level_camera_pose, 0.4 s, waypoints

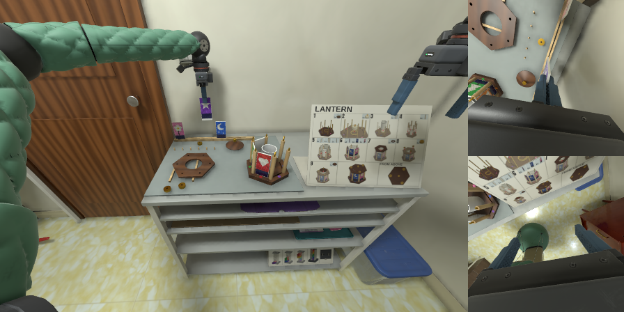R 432 125 348, 0 100 0, 99 0 -16, 110. L -137 216 742, 0 100 0, -13 0 99, 3. Base. Camera 446, 0 59 81, 100 0 0
R608531337500600500599500484110 L466554435500600500487500599003 B500500500

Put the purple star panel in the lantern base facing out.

L483546419500600500476500597000
